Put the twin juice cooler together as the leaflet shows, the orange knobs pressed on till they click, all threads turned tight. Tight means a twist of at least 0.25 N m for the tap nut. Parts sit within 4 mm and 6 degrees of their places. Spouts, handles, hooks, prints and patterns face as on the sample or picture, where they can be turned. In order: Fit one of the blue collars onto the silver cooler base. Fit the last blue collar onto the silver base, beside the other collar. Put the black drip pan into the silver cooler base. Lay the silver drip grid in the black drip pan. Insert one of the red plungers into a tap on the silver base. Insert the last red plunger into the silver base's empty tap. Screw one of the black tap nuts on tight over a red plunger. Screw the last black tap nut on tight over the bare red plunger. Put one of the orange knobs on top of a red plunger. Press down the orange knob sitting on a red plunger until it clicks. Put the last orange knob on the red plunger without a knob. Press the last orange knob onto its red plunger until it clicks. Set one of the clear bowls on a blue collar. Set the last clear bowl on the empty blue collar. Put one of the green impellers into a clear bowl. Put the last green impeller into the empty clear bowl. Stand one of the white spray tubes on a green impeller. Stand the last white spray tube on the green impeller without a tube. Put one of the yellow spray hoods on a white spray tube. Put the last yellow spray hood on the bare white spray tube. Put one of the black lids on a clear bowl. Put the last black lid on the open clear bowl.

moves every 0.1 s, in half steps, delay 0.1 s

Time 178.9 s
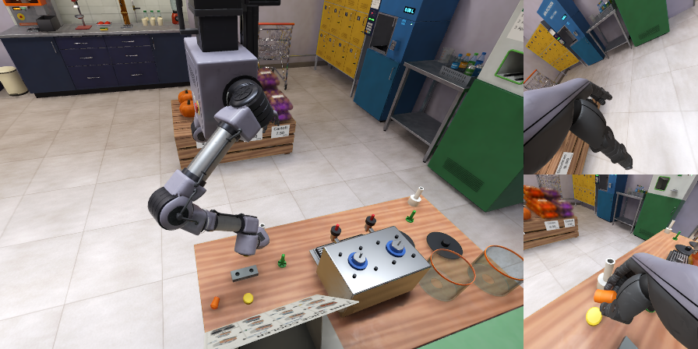C539 R504730424473592529574500567021t515527624i522562625m505563625r488542556l472539551e450626371 L523685584500600500435500424096t515512623i526395624m505394625r484394622l460398603e437663533

R623436498480488480500
R623436501479488479500
R621436507480488477500
R621436513478488476500
R617436517478488473500
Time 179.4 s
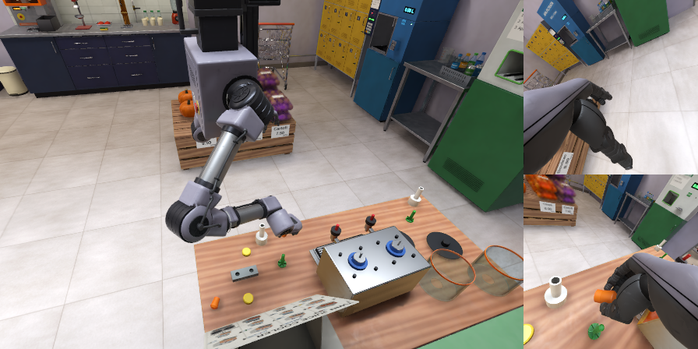C539 R536713423488599511566500575021t515527624i522562625m505563625r488542556l472539551e464629364 L523685584500600500435500424096t515512623i526395624m505394625r484394622l460398603e437663533

R615438523478488473500
R617438527478488470500
R618440531478490468500
R614446533478490468500
R616450534476490466500
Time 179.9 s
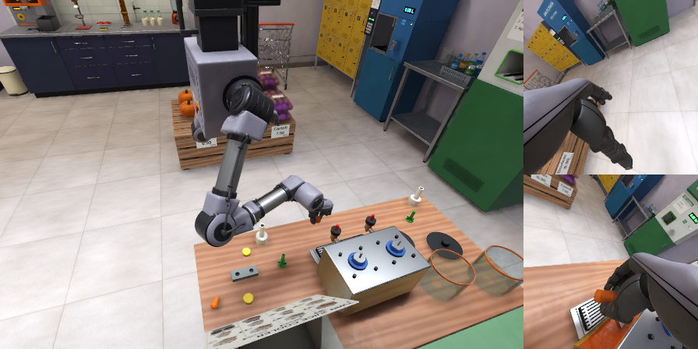C539 R568697429513599491557500582021t515527624i522562625m505563625r488542556l472539551e477648376 L523685583500600500435500424096t515512623i526395624m505394625r484394622l460398603e437663532

R619458534475492462500
R622466534474494459500
R625478529473496458500
R626490519473496458500
R623506508474498459500
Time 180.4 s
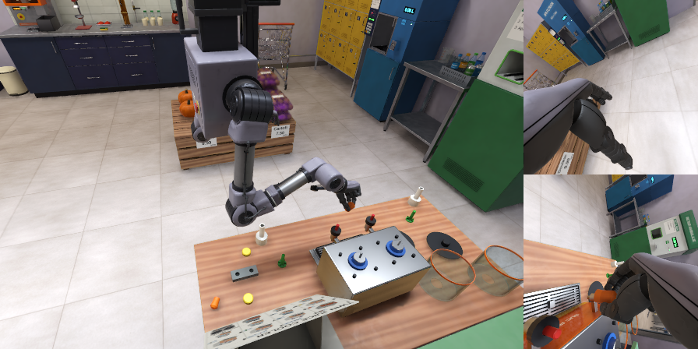C539 R601686437545585472552500585021t515527624i522562625m505563625r488542556l472539551e494665410 L523685584500600501435501424096t515512623i526395624m505394625r484394622l460398603e437663532

R609522499477500462500
R574536498484500473500
R531542498493500486500
R507530498
R498514499
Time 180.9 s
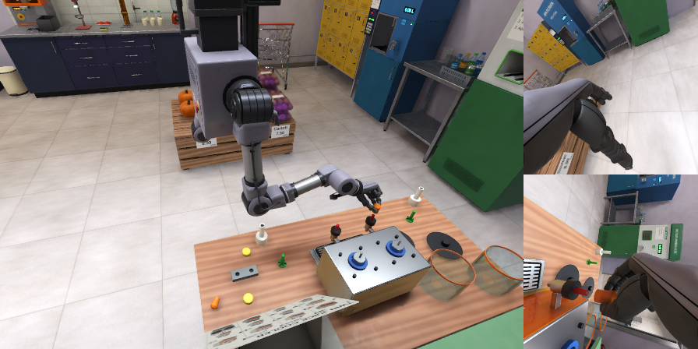C539 R625690437565565460551501586021t515527624i522562625m505563625r488542556l472539551e505667421 L523685584500600500435500424096t515512623i526395624m505394625r484394622l460398603e437663533

R498504499
hold
hold
R500504500501500498500
R499508502
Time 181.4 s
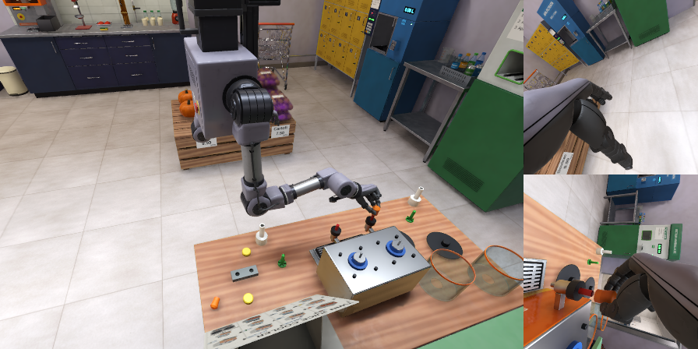C539 R625692437566564460552500586021t515527624i522562625m505563625r488542556l472539551e504667421 L523685584500600500435500424096t515512623i526395624m505394625r484394622l460398603e437663533

R497510500
R498510499
R500512500
R500512500
R500512500
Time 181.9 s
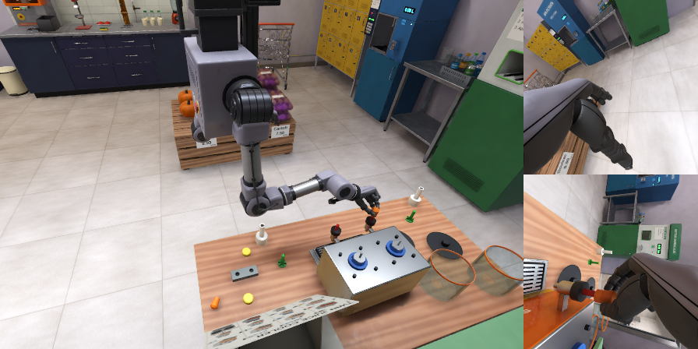C539 R625694437566564461552499586021t515527624i522562625m505563625r488542556l472539551e503667420 L523685584500600500435500424096t515512623i526395624m505394625r484394622l460398603e437663533

R500512500
R500510500t502515496i499491497r500501500l500501500
R500510500
hold
hold
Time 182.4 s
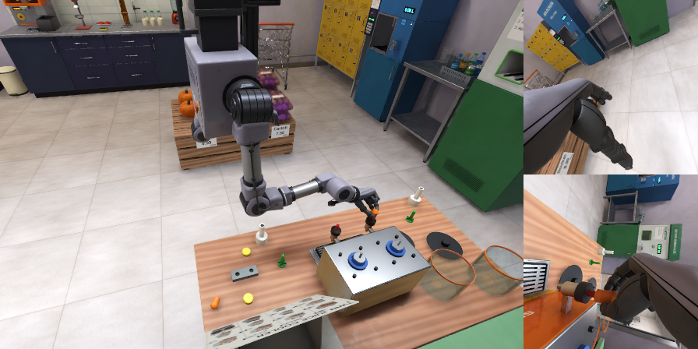C539 R625697437566564461551499586021t515527624i522561625m505563625r488543556l472540551e503667421 L523685584500600500435500424096t515512623i526395624m505394625r484394622l460398603e437663533

hold
Rt501508499i500496499m500496499
R497504500t501500500i500500501m500499500
Rt500499500i500501500m500501500
R498502499
Rt500500499i500501500m500501500
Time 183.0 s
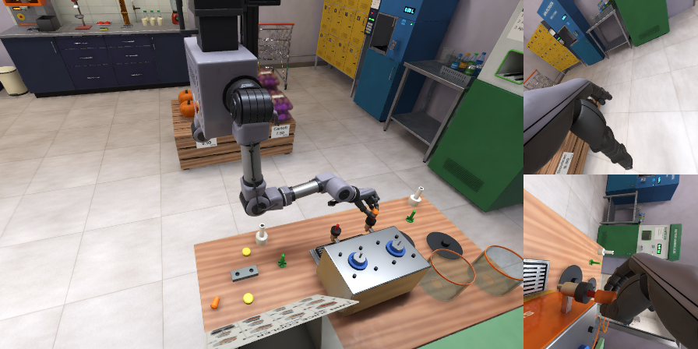C539 R625697437566564461552499586024t514524624i522562626m505565625r488543556l472540551e503667421 L523685584500600500435500424096t515512623i526395624m505394625r484394622l460398603e437663533

R500496500t500499500i500502500m500501500
R500482500t500495500i501506500m500506500
R500464500i501509500m500507500r500498505l500499504
R500454497t501496500r500497506l501497505
R499456492t501499500r500497507l501498506
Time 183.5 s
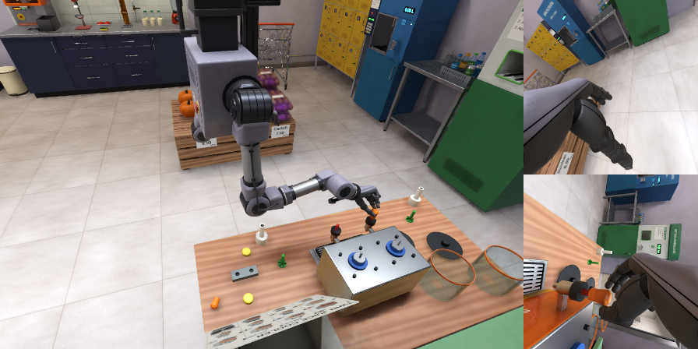C539 R625692437566564461551499586035t514520624i523570625m505571625r488542558l472539553e503667420 L523685584500600500435500424096t515512623i526395624m505394625r484394622l460398603e437663533

R494472479t501501501r500499506l500499504
R491488468l500500503
R491504471l500500502
R494512482t500501500r500500501
R498516493r500500501l500500501
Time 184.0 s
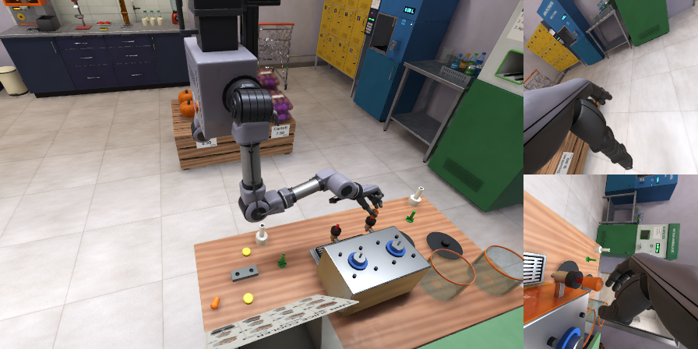C539 R623688431566564461551499586036t515521625i523572626m505572625r489540565l473538559e503666413 L523685583500600500435500424096t515512623i526395624m505394625r484394622l460398603e437663533

R497518500
R496522502
R494530500
R491534498
R489538498499500504500i500503501
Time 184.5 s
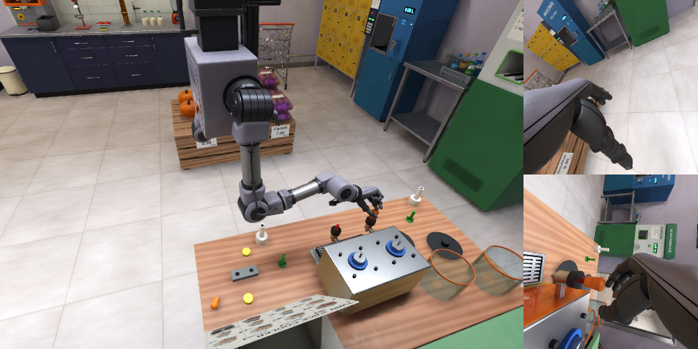C539 R624690431568563462551497586035t515521625i523570625m505572625r489540566l473538559e502666413 L524685583500600500435500424096t515512623i526395624m505394625r484394622l460398603e437663533

R486538498
hold
R485538495i500504501
hold
Ri500504501
Ri500505501
R485534495t500498500i501506501m500502500 L490500502500498500500
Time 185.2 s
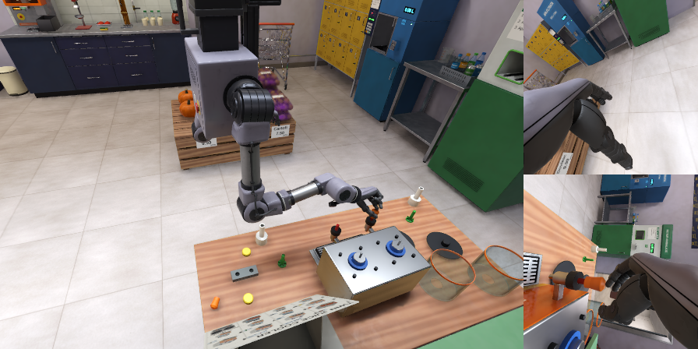C539 R624690432569562463551494586035t515522625i523571625m505572625r489540566l473538559e501666413 L524685583500600500435500424096t515512623i526395624m505394625r484394622l460398603e437663533

R485516495t500495500i501511501m500505500 L471506512504490498500
R485492495t500493500i501513501m500507500 L446512522505478497500
R487466494i501512501m500505500 L419520536510464495500
R489442488 L404522544511456494500
R478440465i500498500 L396528547514450493500
